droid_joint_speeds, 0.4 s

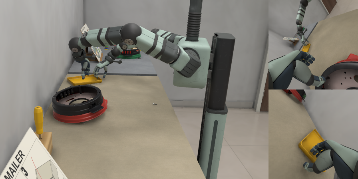R joints 100 51 56 70 22 -24 -94, 622 -312 25, 10 9 -99, 76 64 13, 36, tips 13 15 104, 17 64 106, 4 64 105, -11 64 102. L joints 123 23 37 67 11 -61 -95, 582 133 166, 0 0 -100, -2 100 0, 56, tips 13 -5 104, 17 -74 105, 3 -74 106, -11 -74 102. Torso joints 679. Base. Camera 117 1539 611, 14 -93 -33, -99 -16 5

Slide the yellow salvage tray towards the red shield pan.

[-0.01, -0.01, 0.00, -0.01, -0.01, 0.00, 0.00, 0.56, 0.000, 0.000, 0.000, 0.000, 0.000, 0.000, 0.000, 0.000, 0.000, 0.000, 0.000, 0.000, 0.00, 0.00, 0.00, 0.00, 0.00, 0.00, 0.00, 0.30, 0.000, 0.000, 0.000, 0.000, 0.000, 0.000, 0.000, 0.000, 0.000, 0.000, 0.000, 0.000, 0.000, 0.000, 0.000, 0.000]
